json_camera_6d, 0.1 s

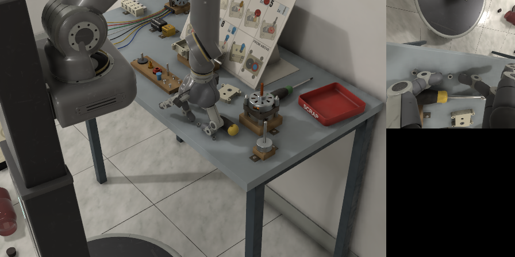R 15 -13 1676, -5 72 69, -69 -52 50, 32, tips 0 -29 157, 30 122 160, 0 26 161, -30 124 158. Camera 1046, -4 -78 -62
{"arm": {"position": [0.015, -0.013, 1.676], "rotation": [-0.723, 0.452, -0.523, -0.690, -0.521, 0.503], "gripper": 0.032, "thumb": [0.000, -0.029, 0.157], "index": [0.030, 0.122, 0.160], "middle": [0.000, 0.026, 0.161], "ring": [-0.030, 0.124, 0.158]}}

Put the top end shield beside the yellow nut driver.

{"arm": {"position": [0.015, -0.017, 1.673], "rotation": [-0.723, 0.452, -0.523, -0.690, -0.521, 0.503], "gripper": 0.032, "thumb": [0.000, -0.029, 0.158], "index": [0.030, 0.126, 0.156], "middle": [0.000, 0.026, 0.160], "ring": [-0.030, 0.125, 0.157]}}
